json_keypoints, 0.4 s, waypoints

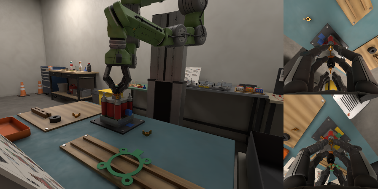R 387 -42 172, 10 10 -99, -70 71 0, 12, tips 19 -14 147, 18 14 147, -18 14 147, -18 -14 147. L 473 43 173, -10 -10 -99, 70 -72 0, 12, tips 19 14 146, 18 -14 147, -18 -14 146, -18 14 146. Base. Camera 889 427 263, -82 -53 -20, -55 84 3
{"right": {"points": [375.0, -54.0, 291.1, 397.9, -53.4, 172.3, 375.6, -30.8, 172.3], "thumb": [18.6, -13.8, 146.8], "index": [18.4, 14.0, 146.7], "middle": [-18.4, 13.8, 146.9], "ring": [-18.4, -13.9, 146.8]}, "left": {"points": [484.9, 55.1, 291.6, 483.7, 31.9, 172.8, 461.6, 54.7, 172.8], "thumb": [18.7, 13.7, 146.4], "index": [18.4, -14.0, 146.6], "middle": [-18.4, -14.3, 146.3], "ring": [-18.4, 13.7, 146.3]}, "base": [0.0, 0.0, 0.000]}

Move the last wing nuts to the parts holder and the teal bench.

{"right": {"points": [376.1, -51.8, 270.7, 399.1, -51.2, 151.9, 376.7, -28.6, 151.9], "thumb": [18.6, -13.9, 146.8], "index": [18.4, 13.7, 147.1], "middle": [-18.4, 13.9, 146.9], "ring": [-18.4, -14.0, 147.2]}, "left": {"points": [482.8, 53.0, 270.2, 481.7, 29.8, 151.4, 459.5, 52.6, 151.5], "thumb": [18.7, 13.8, 146.4], "index": [18.4, -14.1, 146.5], "middle": [-18.4, -14.4, 146.3], "ring": [-18.4, 13.8, 146.3]}, "base": [-0.2, 0.2, 0.000]}
